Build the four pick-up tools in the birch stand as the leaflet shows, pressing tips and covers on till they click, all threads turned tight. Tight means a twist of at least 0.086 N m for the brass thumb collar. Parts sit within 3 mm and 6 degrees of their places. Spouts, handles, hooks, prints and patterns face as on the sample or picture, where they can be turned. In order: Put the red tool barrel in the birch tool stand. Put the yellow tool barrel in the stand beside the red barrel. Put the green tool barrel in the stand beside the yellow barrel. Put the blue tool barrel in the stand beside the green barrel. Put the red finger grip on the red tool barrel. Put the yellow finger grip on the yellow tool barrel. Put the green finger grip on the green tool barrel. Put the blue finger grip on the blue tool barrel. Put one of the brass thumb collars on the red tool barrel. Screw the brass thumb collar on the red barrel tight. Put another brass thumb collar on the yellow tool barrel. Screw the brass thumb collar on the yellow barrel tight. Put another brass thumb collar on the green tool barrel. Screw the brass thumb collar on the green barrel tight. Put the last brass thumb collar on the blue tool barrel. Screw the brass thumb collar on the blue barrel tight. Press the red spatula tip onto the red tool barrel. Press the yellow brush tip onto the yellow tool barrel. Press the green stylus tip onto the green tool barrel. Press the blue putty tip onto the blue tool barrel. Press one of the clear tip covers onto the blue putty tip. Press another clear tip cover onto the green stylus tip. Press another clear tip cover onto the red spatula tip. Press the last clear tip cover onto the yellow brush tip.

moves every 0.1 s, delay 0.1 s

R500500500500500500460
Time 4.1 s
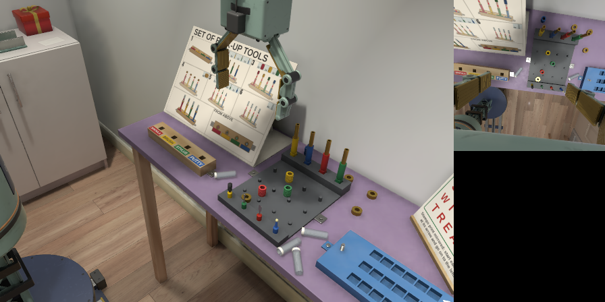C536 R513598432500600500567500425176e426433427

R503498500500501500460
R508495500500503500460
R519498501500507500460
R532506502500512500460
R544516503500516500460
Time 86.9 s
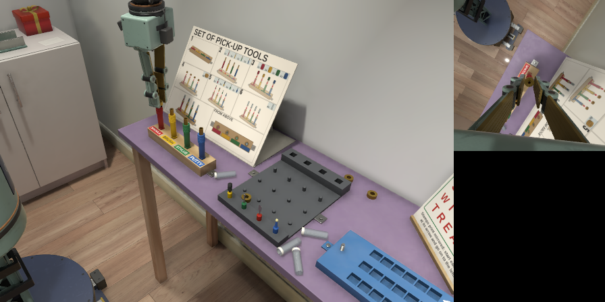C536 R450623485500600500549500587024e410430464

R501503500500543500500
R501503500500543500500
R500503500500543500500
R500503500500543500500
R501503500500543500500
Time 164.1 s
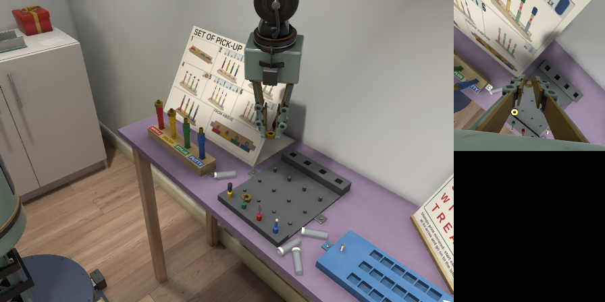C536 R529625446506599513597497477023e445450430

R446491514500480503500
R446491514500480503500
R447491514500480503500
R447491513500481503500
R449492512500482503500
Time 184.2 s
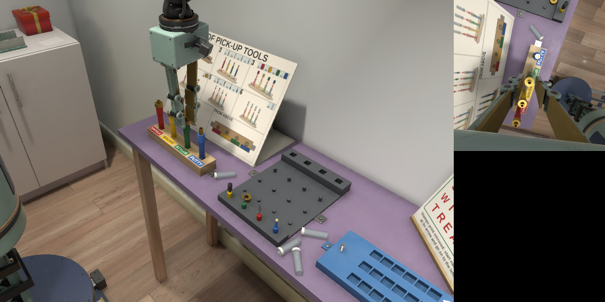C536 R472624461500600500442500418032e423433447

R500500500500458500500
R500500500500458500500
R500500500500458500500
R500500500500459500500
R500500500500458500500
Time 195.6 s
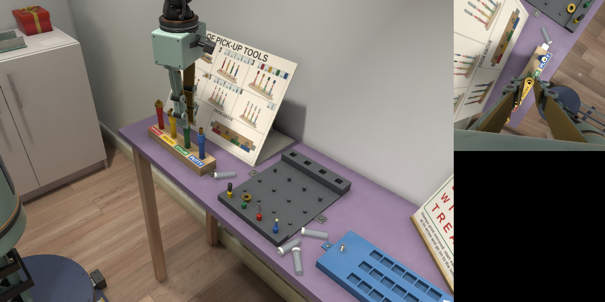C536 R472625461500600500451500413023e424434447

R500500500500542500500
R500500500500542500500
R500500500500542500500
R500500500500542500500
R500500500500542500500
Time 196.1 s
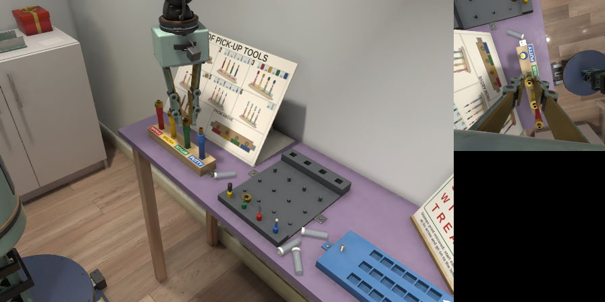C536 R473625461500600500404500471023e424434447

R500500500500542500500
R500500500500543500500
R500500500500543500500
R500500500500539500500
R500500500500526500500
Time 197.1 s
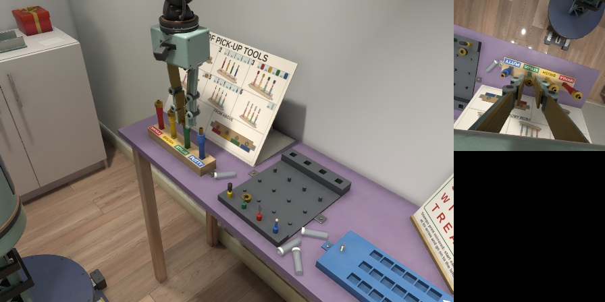C536 R473625461500600500423500563024e424434447

R500499500500492500500
R500500500500496500512
hold
hold
hold
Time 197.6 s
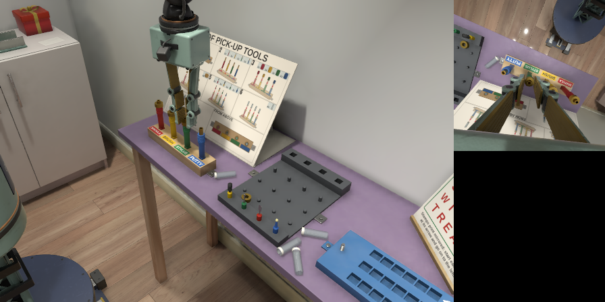C536 R473625461500600500416500555030e424434447

R500499500
R500492500
R501484498
R504477492501501499500
R508476482502503499503
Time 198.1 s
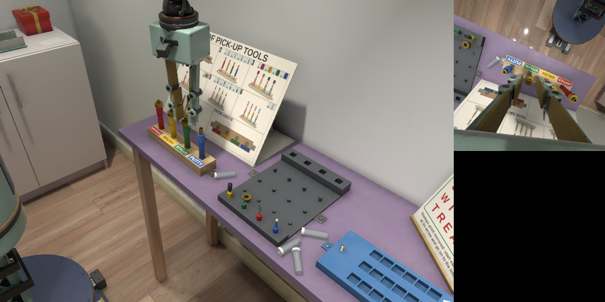C536 R473622460500600500416500555036e421432446

R515483468503504498500
R521494457504505497500
R526506453504506497500
R528512455504506496500
R531519459504506496500
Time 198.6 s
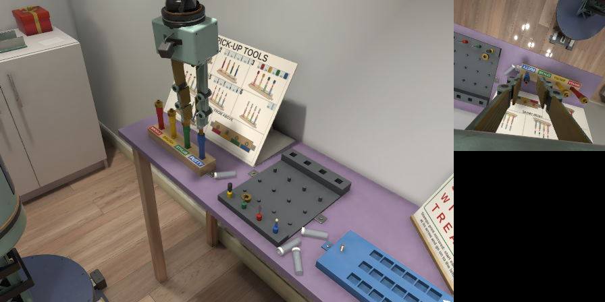C536 R480615446504600505420500560039e419429432

R533524461503506495500
R536527465503506495500
R536529469503506495500
R537531472503506495500
R535532476503506494500
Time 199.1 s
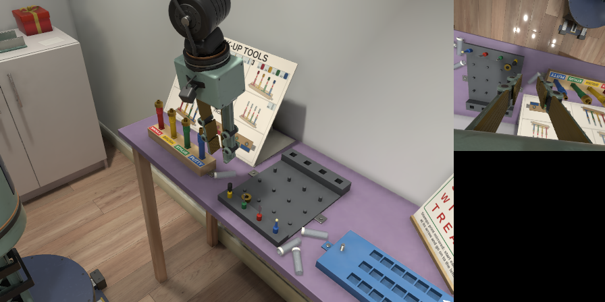C536 R499627424511598514428499569039e434440416

R530530481503505495500
R524526486502504495500
R516519492
R509513496
R503507499
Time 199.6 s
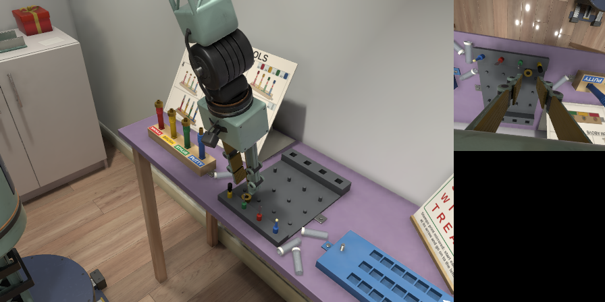C536 R512642415518597518433499574039e447453406

R501502500500501499500
R500499501
hold
R500502501
R500508501
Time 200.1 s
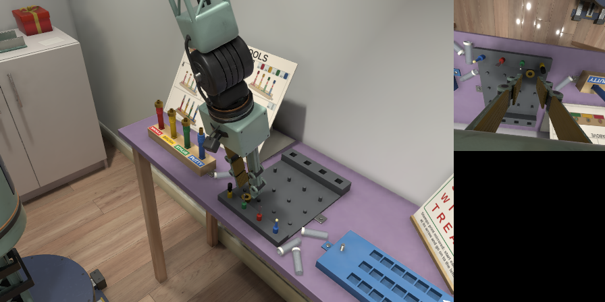C536 R513643415519597518433500575039e449454406

R500514501
R500516500
R500513500
R500508500
hold
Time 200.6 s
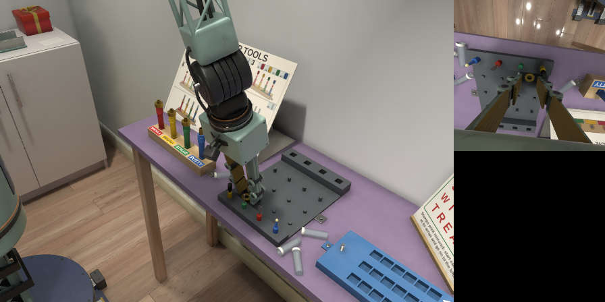C536 R513649415519597518433499575039e452458406

hold
R501500500500500500461
hold
hold
hold
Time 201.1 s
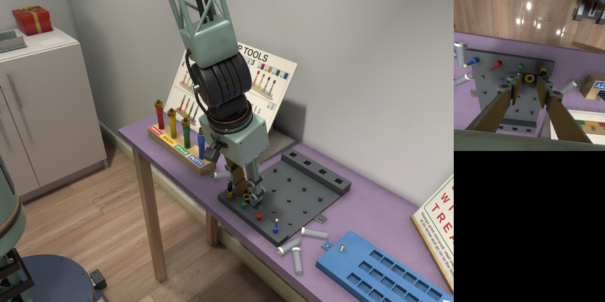C536 R513650415519597517433500575039e453459406

hold
hold
hold
hold
R499492501500499500500
R496483504500497500500
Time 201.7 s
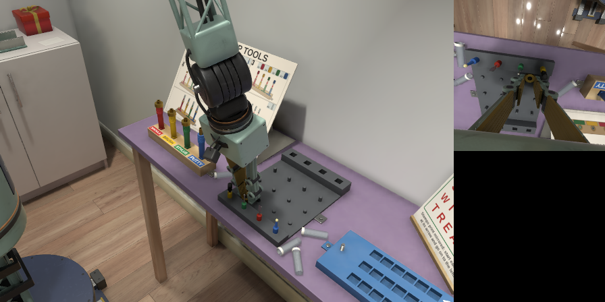C536 R513650415519597518433500575024e453459406

R489470512500492500500
R483462521500487500500
R477457527500484501500
R473458530500481501500
R471462533500480501500
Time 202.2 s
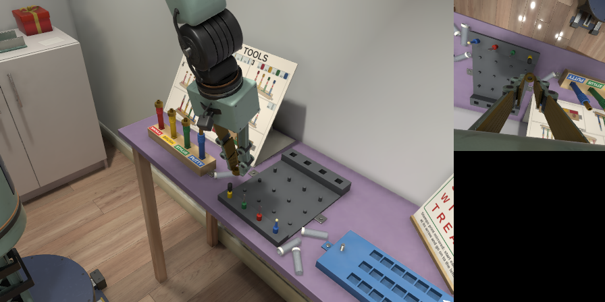C536 R506632424517597520420501560024e441446411

R469465536501479502500
R468471538501480502500
R467478538501481502500
R471487534501484502500
R476494527501487502500
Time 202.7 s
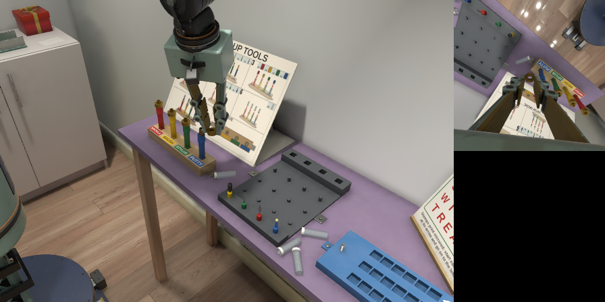C536 R491617441510597523405502532024e425432421

R484502518502491502500
R491505511502495501500
R496505505
R499502502501499501500
hold
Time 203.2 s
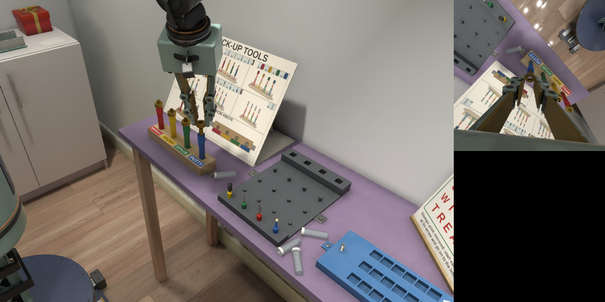C536 R484617449505597525402500519024e423431426

R500500499
hold
hold
R500504501
R500507501
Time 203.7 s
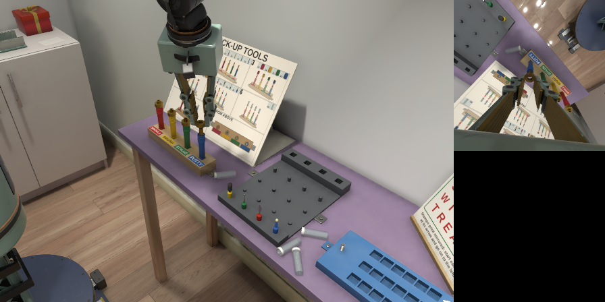C536 R484617449505597526402500519024e424432425

R500509500
R500508500
R500508500
R500508500
R500505500
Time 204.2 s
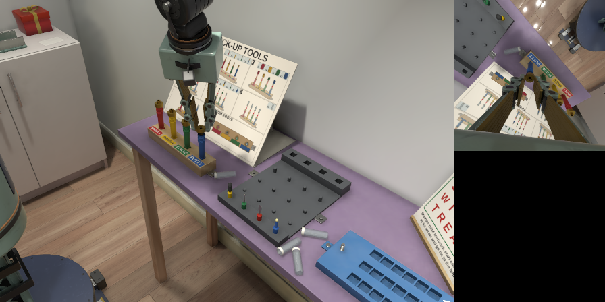C536 R484621450504597526402500519024e427434426

R500502500
hold
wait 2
R500501500500500500511
hold
hold
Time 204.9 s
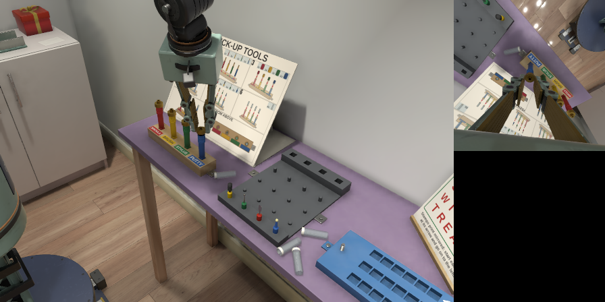C536 R484622449505597525402500518024e428435426

hold
hold
R500500500496500501500
R499501499492500502500
R499501499488500502500
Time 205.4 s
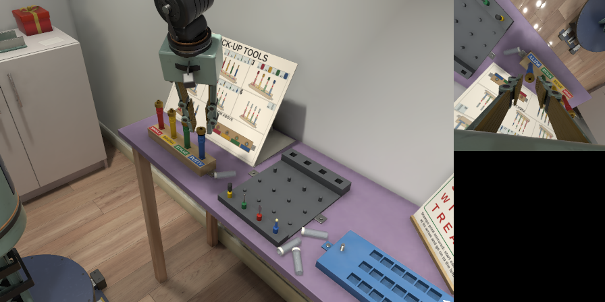C536 R484623449504597524402500518035e428435427

R500502498487500502500
R501501499487500502500
R501501499489500502500
R500501499491496501497
R500501499495481500500
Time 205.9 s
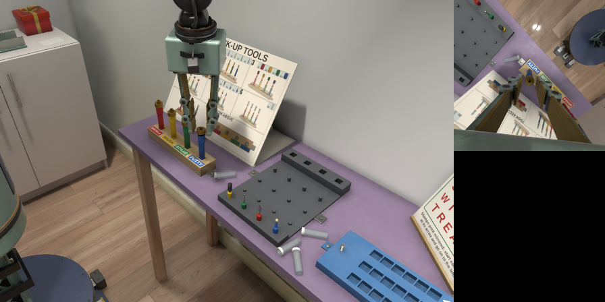C536 R483623449500600505402499519035e427435436

R500500500498466499500
R500500500499459499500
R500500500500458500500
R500500500500458500500
R500500499500459500500
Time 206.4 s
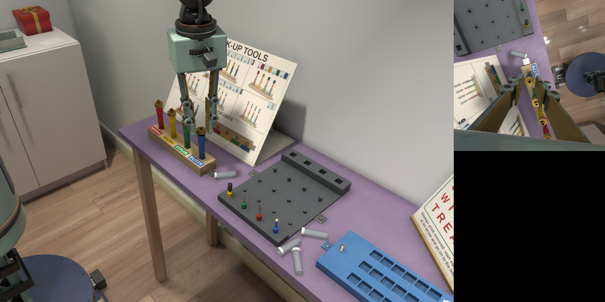C536 R483623449500600500407500463032e427435439

R499500500500459500500
R500500500500458500500
R500500500500458500500
R500500500500458500500
R501500500500458500500
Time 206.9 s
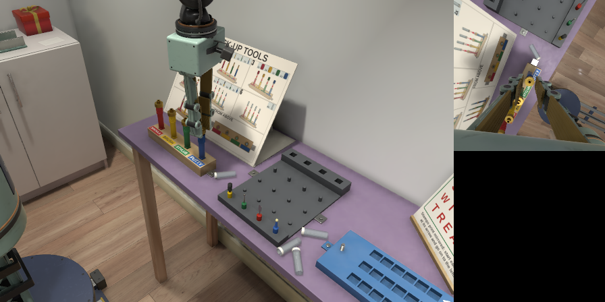C536 R483623448500600500451500413032e427435439

R500500500500458500500
R500500500500458500500
R500500500500458500500
R500500500500458500500
R500500500500458500500
